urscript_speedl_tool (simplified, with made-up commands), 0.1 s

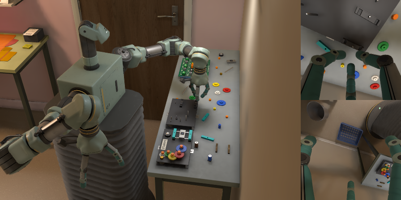R -213 843 805, 0 100 0, 38 0 92, 142, tips 0 -82 147, 71 41 147, -71 41 147. L 205 1077 1502, 0 100 1, -70 0 71, 24, tips 0 20 147, 18 -10 147, -17 -10 146. Base. Camera 1164, -3 59 81, 100 4 0

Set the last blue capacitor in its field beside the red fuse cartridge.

right: speedl(in_tool([-0.001, -0.004, 0.002, 0.00, 0.00, 0.00]), a=5)
right: rq_move(0)
right: set_thumb([0.000, 0.000, 0.000])
right: set_index([0.000, 0.000, 0.000])
right: set_middle([0.000, 0.000, 0.000])
left: speedl(in_tool([0.144, -0.191, 0.004, 0.03, 0.02, 0.43]), a=5)
left: rq_move(211)
left: set_thumb([0.000, 0.000, 0.000])
left: set_index([0.000, 0.000, 0.000])
left: set_middle([0.000, 0.000, 0.000])
set_base([0.000, 0.000, 0.00])
